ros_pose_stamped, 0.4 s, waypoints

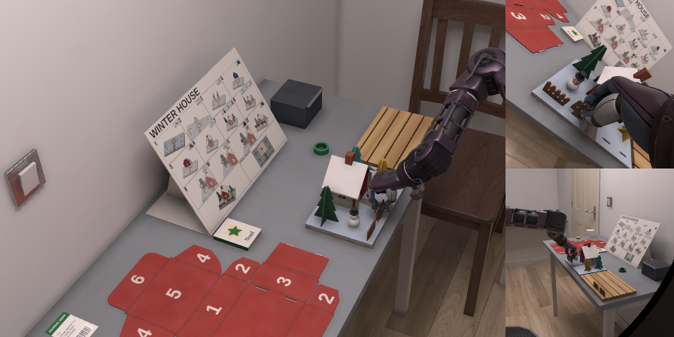R 482 -81 53, 5 0 -100, 100 3 5, 0, tips 12 33 103, 20 45 105, 5 44 105, -9 36 47, -18 35 43. Base. Camera 95 1184 1242, 39 -67 -63, -88 -46 -5
pose: {position: {x: 0.4821, y: -0.0814, z: 0.0531}, orientation: {x: 0.695, y: 0.718, z: 0.017, w: 0.020}}
gripper: {position: 0.0000}
thumb: {thumb_x: 0.0123, thumb_y: 0.0330, thumb_z: 0.1033}
index: {index_x: 0.0198, index_y: 0.0447, index_z: 0.1048}
middle: {middle_x: 0.0052, middle_y: 0.0441, middle_z: 0.1050}
ring: {ring_x: -0.0088, ring_y: 0.0360, ring_z: 0.0472}
little: {little_x: -0.0183, little_y: 0.0350, little_z: 0.0432}
base: {forward: 0.0000, left: 0.0000, turn_left: 0.000}

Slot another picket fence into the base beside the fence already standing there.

pose: {position: {x: 0.4817, y: -0.0820, z: 0.0474}, orientation: {x: 0.695, y: 0.718, z: 0.017, w: 0.020}}
thumb: {thumb_x: 0.0126, thumb_y: 0.0420, thumb_z: 0.0998}
index: {index_x: 0.0182, index_y: 0.0414, index_z: 0.1034}
middle: {middle_x: 0.0047, middle_y: 0.0389, middle_z: 0.1025}
ring: {ring_x: -0.0085, ring_y: 0.0357, ring_z: 0.0470}
little: {little_x: -0.0180, little_y: 0.0350, little_z: 0.0432}
